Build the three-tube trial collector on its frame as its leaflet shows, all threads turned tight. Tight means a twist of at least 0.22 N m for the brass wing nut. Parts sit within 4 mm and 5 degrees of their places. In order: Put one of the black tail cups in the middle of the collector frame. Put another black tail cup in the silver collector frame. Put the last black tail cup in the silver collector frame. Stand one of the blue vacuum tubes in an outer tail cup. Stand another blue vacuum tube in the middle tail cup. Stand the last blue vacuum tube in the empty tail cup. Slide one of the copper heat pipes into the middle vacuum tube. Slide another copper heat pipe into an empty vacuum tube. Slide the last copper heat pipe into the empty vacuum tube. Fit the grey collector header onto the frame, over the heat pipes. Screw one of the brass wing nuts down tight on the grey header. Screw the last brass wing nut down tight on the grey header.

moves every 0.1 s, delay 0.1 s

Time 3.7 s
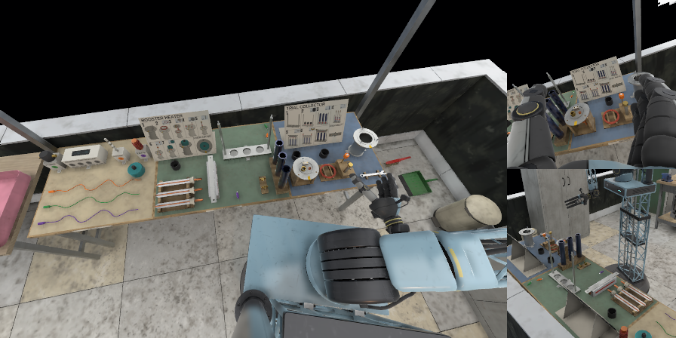C562 R625704350486512598593535509152t500408676i530590678m500590678r470590678e672587269

hold
R500501500
R500504500e500504500
R500509500e500509500
R499513500e500513500
R499516500e500517500
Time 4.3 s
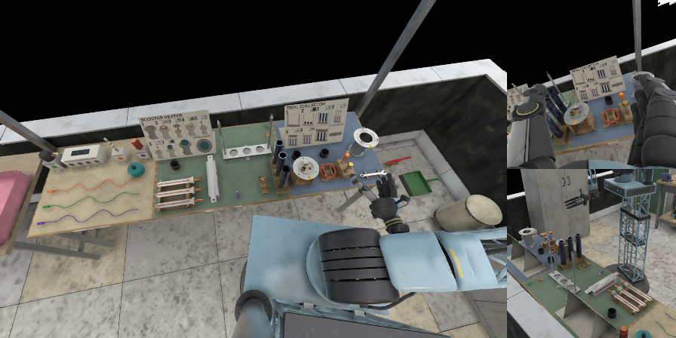C562 R625704350486512598593535509152t500408676i530590678m500590678r470590678e673588269

R500520500e500521500
R500525500e501525500
R500527500e501527500
R500525500e501525500
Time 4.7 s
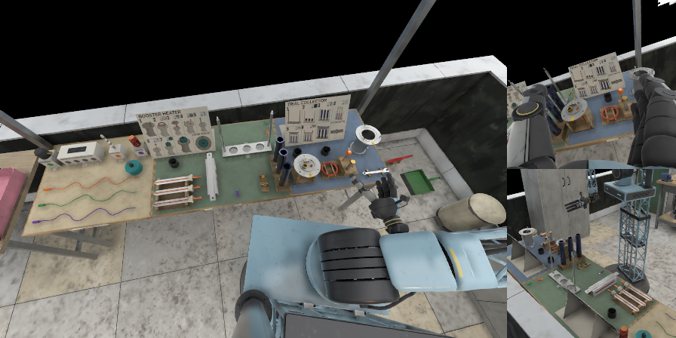C562 R625705350486512598593535509152t500408676i530590678m500590678r470590678e673590269

R500522500e500522500
R500522500e500522500
R500521500e500520500
R500520500e500520500
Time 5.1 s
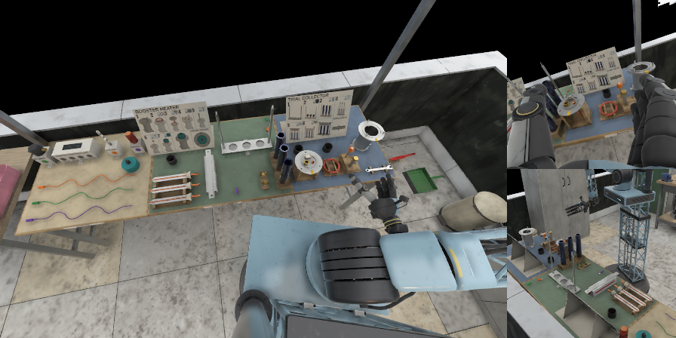C562 R626706350486512598593535509152t500408676i530590678m500590678r470590678e673590269

R499520500e500520500
R499521500e500522500
R500521500e500521500
R500520500e500519500
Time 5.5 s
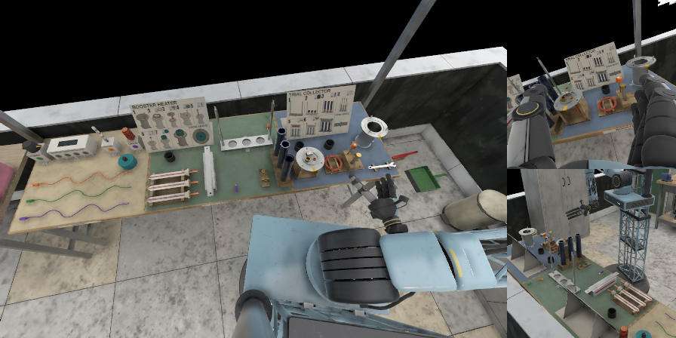C562 R625706350486512598593535509152t500408676i530590678m500590678r470590678e673591269

R500519500e499519500
R500521500e500520500
R500521500e500521500
R500521500e500522500
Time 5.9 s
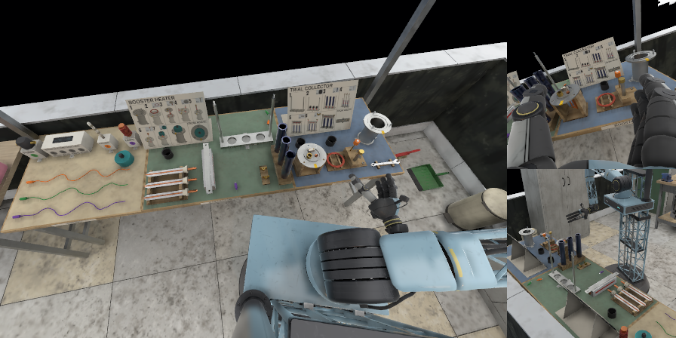C562 R626706350486512598593535509152t500408676i530590678m500590678r470590678e673590269

R500520500e500520500
R499519500e500519500
R499518500e500518500
R500518500e500518500
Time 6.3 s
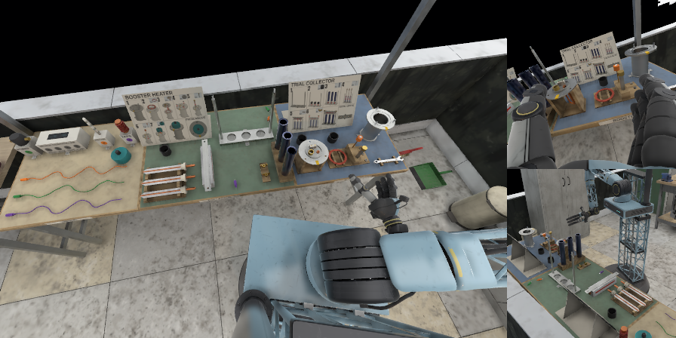C562 R625706350486512598593535509152t500408676i530590678m500590678r470590678e673590269

R500518500e500518500
R500519500e500519500
R500519500e500519500
R500518500e500518500
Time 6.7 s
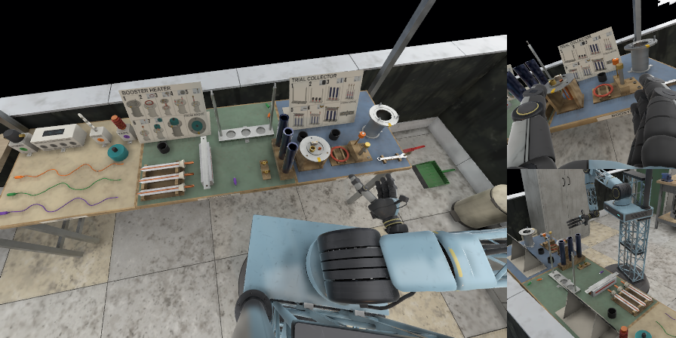C562 R625706350486512598593535509152t500408676i530590678m500590678r470590678e673590269

R500517500e500517500
R500517500e499516500
R500519500e499519500
R499520500e499520500
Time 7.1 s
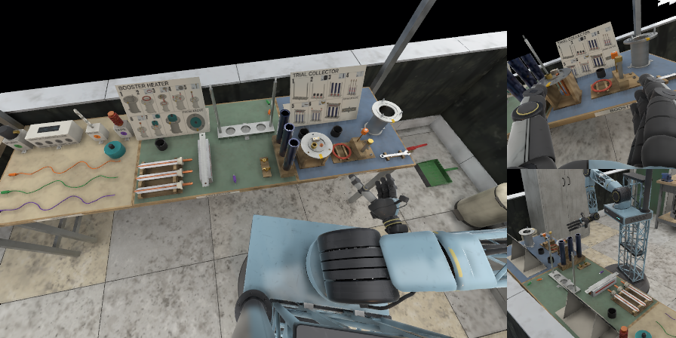C562 R626705350486512598593535509152t500408676i530590678m500590678r470590678e673590269

R499518500e499518500
R500514500e498513500
R500509500
R500505500
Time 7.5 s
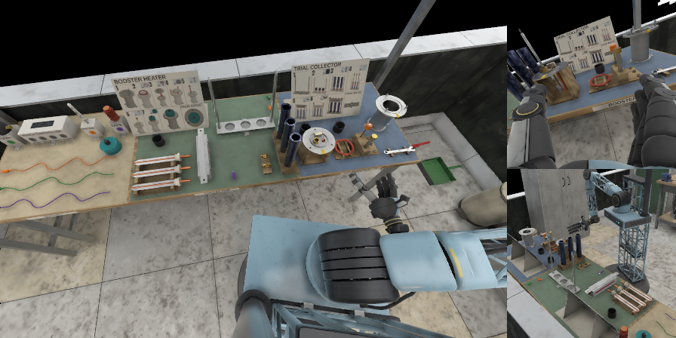C562 R625703350486512598593535509152t500408676i530590678m500590678r470590678e672587269

hold
hold
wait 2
Ri500507497r500507497
Ri500517491r500517491
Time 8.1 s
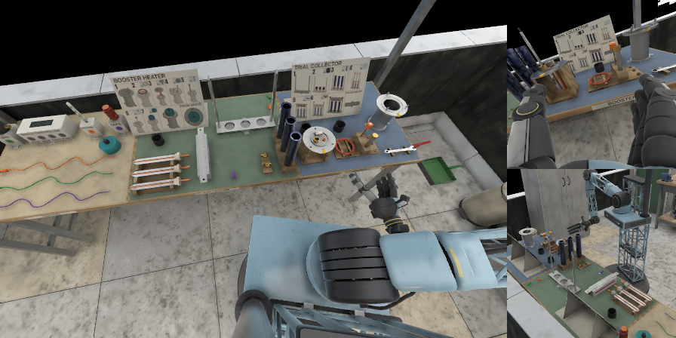C562 R625704350486512598593535509152t500408676i530590678m500590678r470590678e673588269

Ri500523487r500523487
Ri500523486r500523486
Ri500516489r500516489
Ri500512491r500512491
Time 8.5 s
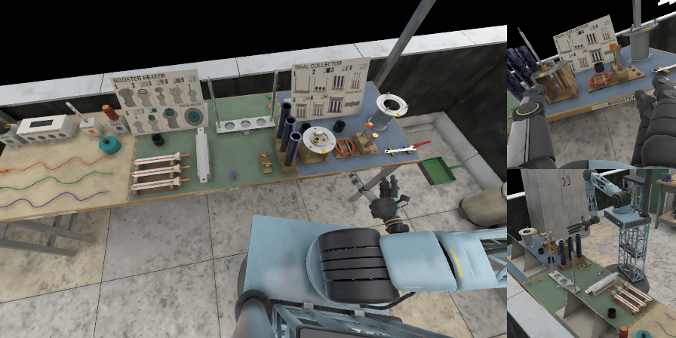C562 R625704350486512598593535509152t500407676i530614665m500590678r470614665e673588269

Ri500508493r500508493
hold
R502499502t500502500m500498500
R508498509498500501500t500506500m500495500
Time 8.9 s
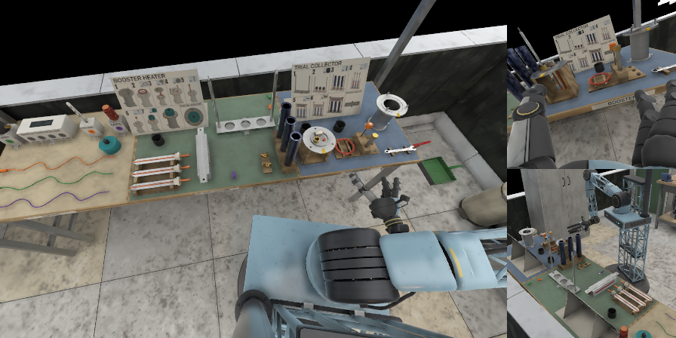C562 R625704350486512598593535509152t500407676i530624657m500590678r470624657e673588269

R516496519496501502500t500509500m500492500
R524491532492502505500t500510500m500490500
R529487540488502507500t500510499m500489499e478453524
R527482542485503508500t500509499m500489499e472445521
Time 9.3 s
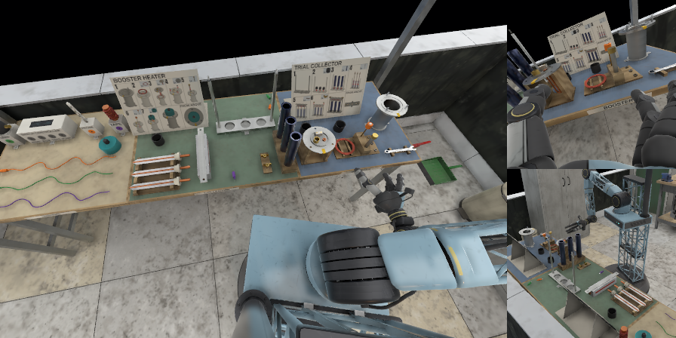C562 R633702360487519597591540505139t500417676i530624657m500580679r470624657e667575277

R523480540483503508500t500507500m500490500e467442521
R519478538482504508500t500506500m500490500
R513478534481506507500t500506500m500489500
R507478530480507507500t500507500m500488500
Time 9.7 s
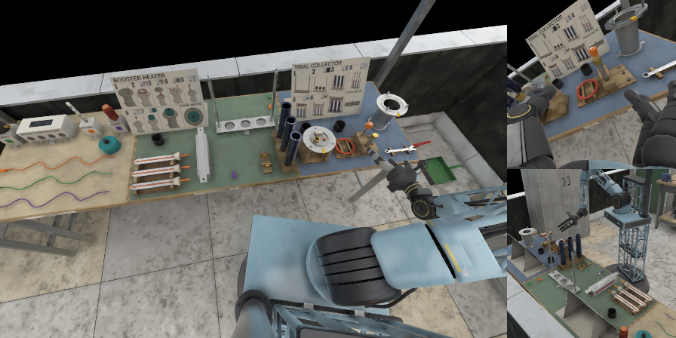C562 R643693376487540591585551489118t500426676i530624657m500567678r470624657e652551286

R503477528479508506500t500508500m500488500
R499477527478511505500t500508500m500488500
R494476525478513504500t500509500m500488500
R489478524478515503500t500509500m500489500
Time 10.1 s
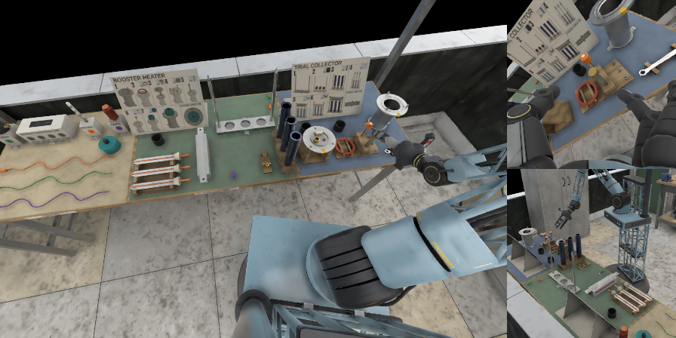C562 R644685388494565576577552462096t500434676i530624657m500553678r470624657e630531294

R487482526478517502500t500509499m500495500
R486486526480517501500t500509500m500496500
R487490523484515500500t500509500
R489494519487513499500t500510500
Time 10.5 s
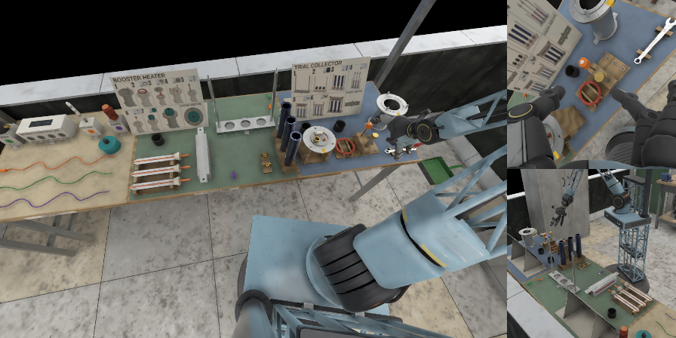C562 R639678398507584554562539432079t500443676i530624657m500546678r470624657e614522302

R490497519488512499500t500504500
R490497521489513498500t500505500i500499502m500490499r500499502e476500528
R490499522490514497500t500501500i500500501m500499500r500500501e479503530
R489500524490514497500t500504500m500501500e484507530
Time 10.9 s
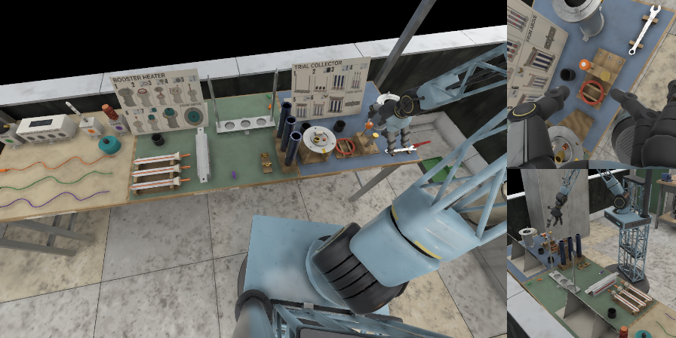C562 R635676406517591537548525416068t500450676i530625657m500541678r470625657e604522313

R488501525490515497500t500504500e488511531
R486503531490519495500e490518538
R483505538490523493500e494528546
R481509542491525491500i500501499r500501499e498537552
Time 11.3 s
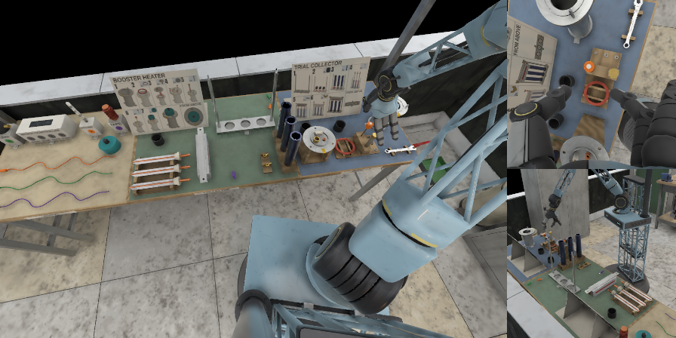C562 R629676417529594518526510404067t500453676i530624658m500544678r470624658e601529329

R482513542493524490500e495542555
R483516541495523490500e485545557
R483522538496522489500
R484527534497520489500
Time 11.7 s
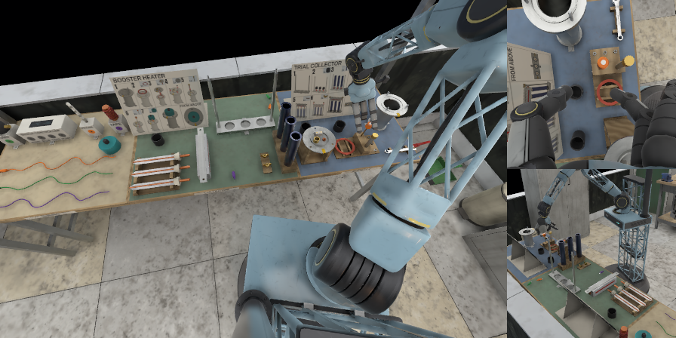C562 R622682434543590496491499400067t500454676i530624658m500544678r470624658e596548352

R486532531498519488500
R485539523498517489500
R484544514498514490500
R489537505499509492500
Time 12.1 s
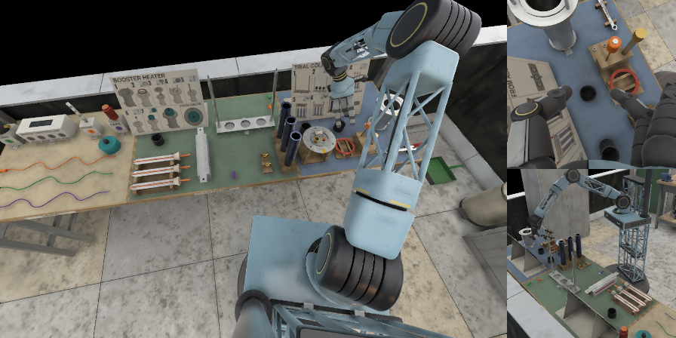C562 R616696445553582478464499407067t500454676i530623658m500544678r470623658e585571371

R495525500499505495500
R498511499
hold
hold
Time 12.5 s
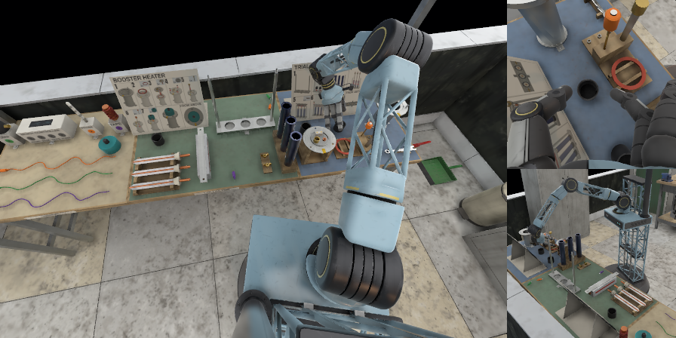C562 R613705445556578473457500410067t500454676i530623658m500544678r470623658e582578374

R500500499
R501503500
R505513500
R508523501
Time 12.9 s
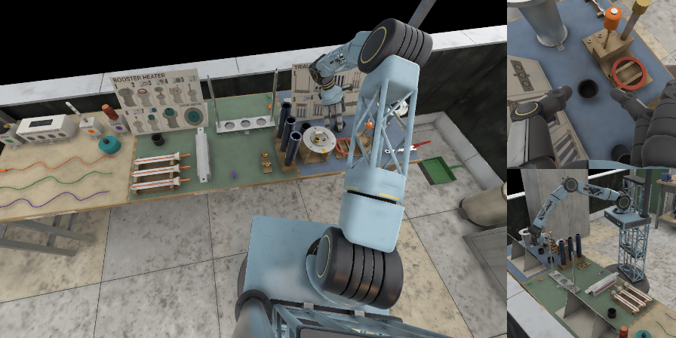C562 R614706446556579474458500409067t500454676i530623658m500544678r470623658e582579375

R510530500501500500500
R510530499
R509527497
R507522497
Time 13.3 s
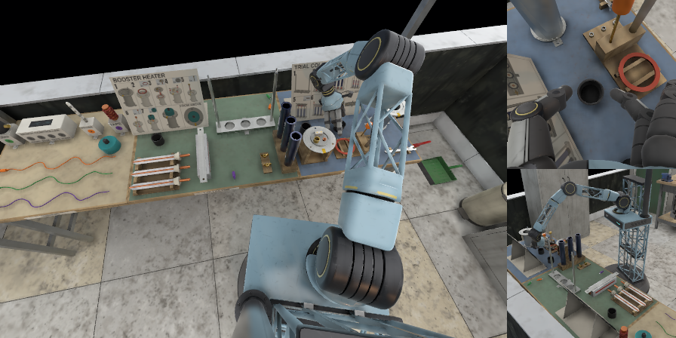C562 R618718445556579474458500409067t500454676i530623658m500544678r470623658e584588378

R504512499
hold
R500500500
hold
Rt500502500m500498500
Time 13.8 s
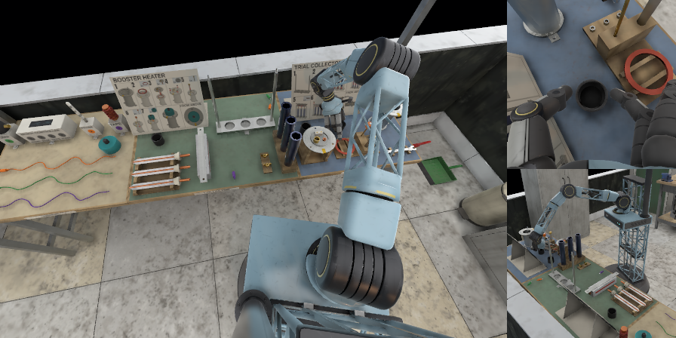C562 R619723445556579474458501409067t500454676i530623658m500544678r470623658e585590378

Rt500506500m500495500
Rt500509500m500491500
Rt500502500i500501499m500498500r500501499
Rt500507498i500499500m500490498r500499500
Rt500502500i500501499m500499500r500501499
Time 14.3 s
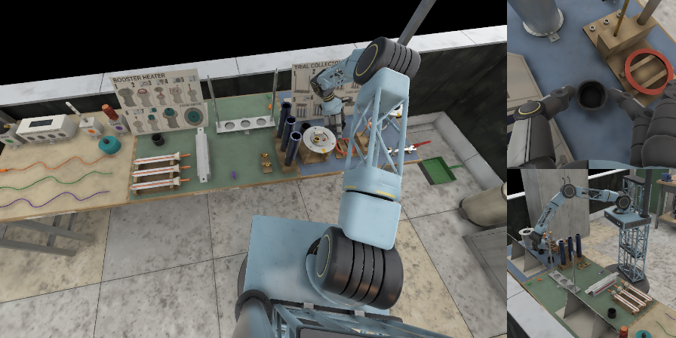C562 R619723445556579474458501409055t500459676i530623659m500538678r470623659e585590378

Rt500505500i500502498m500496500r500502498
Rt500506499i500503497m500492499r500503497
Rt500513497i500499500m500480495r500499500
Rt500519495i500495504m500470491r500495504
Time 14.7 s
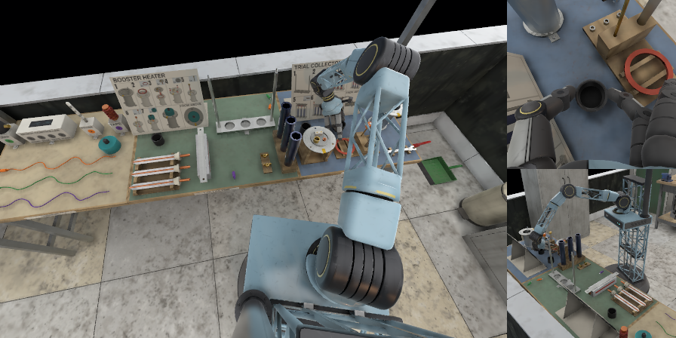C562 R619723445556579474458501409051t500462676i530620661m500536678r470620661e585590378

Rt500517496i500493505m500474492r500493505
Ri500495504r500495504
Rt500515497i500496503m500477494r500496503
Rt500514497m500479495
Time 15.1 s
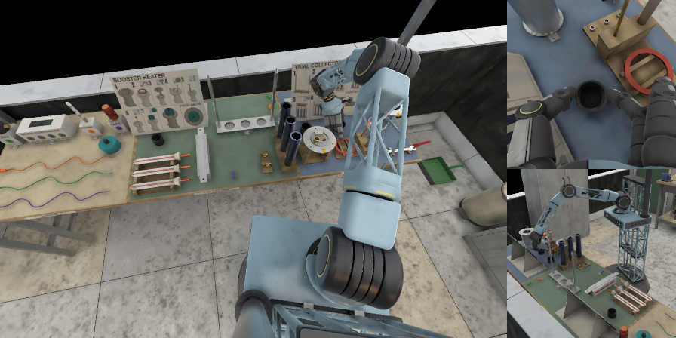C562 R619723445556579474458501409048t500463676i530609669m500535678r470609669e585590378

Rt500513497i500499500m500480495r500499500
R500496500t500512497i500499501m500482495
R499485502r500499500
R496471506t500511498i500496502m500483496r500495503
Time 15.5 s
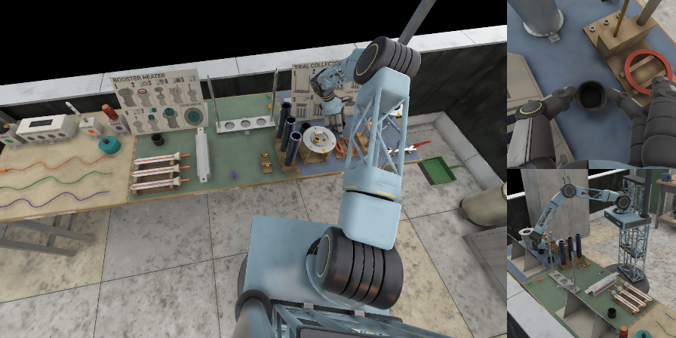C562 R619720445556579474458501409049t500463676i530608670m500535678r470608670e585588377

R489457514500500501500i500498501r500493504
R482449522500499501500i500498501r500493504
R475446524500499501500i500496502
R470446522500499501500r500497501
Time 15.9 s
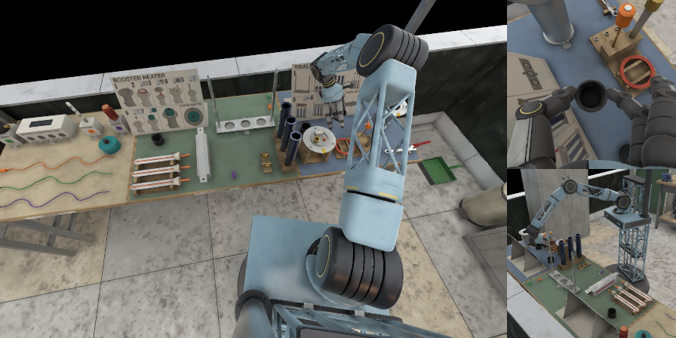C562 R612700453555580475459500409049t500462676i530605672m500535678r470601674e581579375

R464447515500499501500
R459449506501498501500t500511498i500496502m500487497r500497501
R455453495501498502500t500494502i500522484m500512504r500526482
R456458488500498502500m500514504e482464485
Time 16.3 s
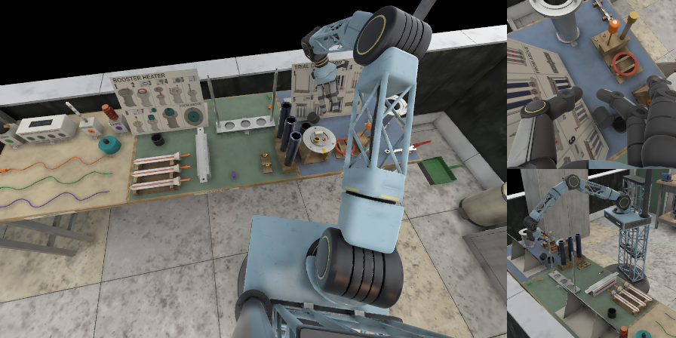C562 R595679456554581478461501408023t500473674i530603672m500519675r470602673e574567371

R473476490
R490492496i500509493
hold
hold
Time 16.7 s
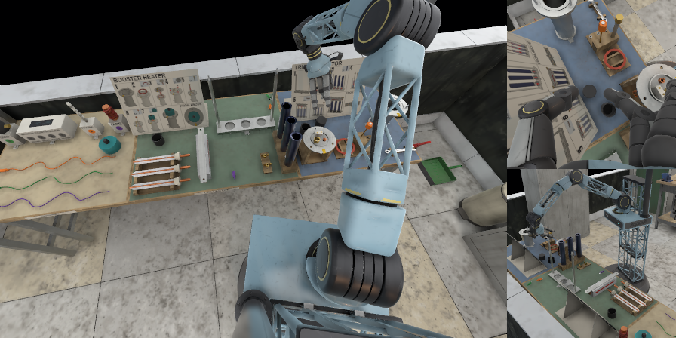C562 R588673453553582478462500407044t500465676i530625657m500532678r470624657e571561369

hold
hold
hold
R501501499500494502500t500498500m500503500
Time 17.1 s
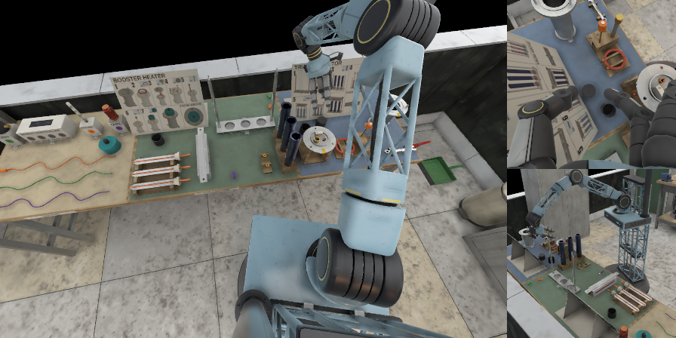C562 R588673453553582478462500407044t500465676i530625657m500532678r470625657e571562369

R502504499500486505500t500494500m500506500
R505506498501478508500t500491500m500509500
R505508498501472511500t500490500m500509500
R506508498501468512500m500507500
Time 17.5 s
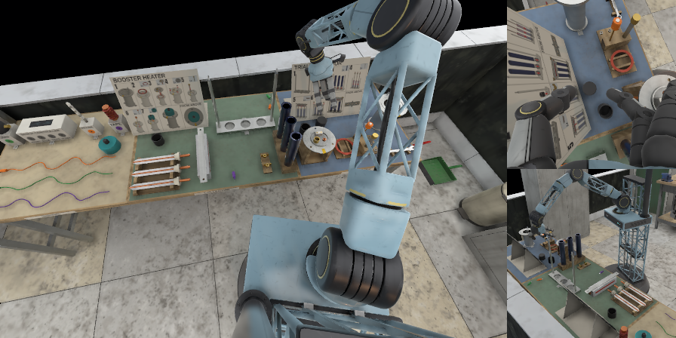C562 R590676453549587493491497400058t500458676i530625657m500540678r470625657e578554363

R506508498502467512500
R506510498504466512500
R505510497505466511500
R505511496506465509500
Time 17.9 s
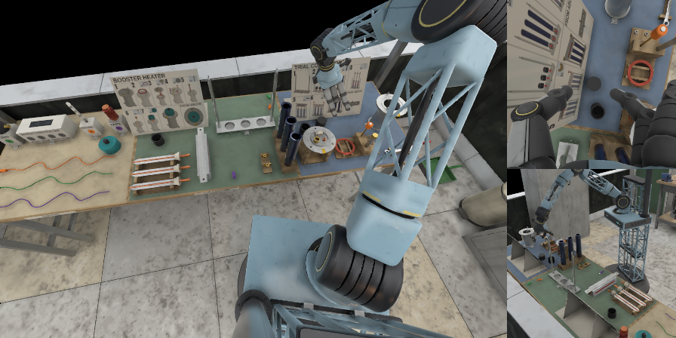C562 R592680453532593517539503408066t500454676i530625657m500544678r470625657e593547352

R505512497508465507500
R506513497509465504500
R506513496510466502500
R505514496511467500500
